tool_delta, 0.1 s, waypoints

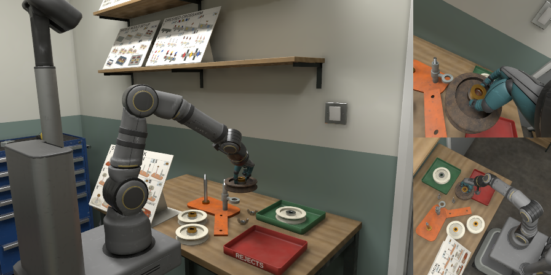R 118 368 1127, -18 94 29, 82 -2 57, 21, tips 14 15 104, 12 59 105, 5 38 52. Base. Camera 574, 0 18 98, 100 2 0

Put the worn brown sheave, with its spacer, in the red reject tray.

R447492509500499501485t500519496i503480494m500499501 B500500500
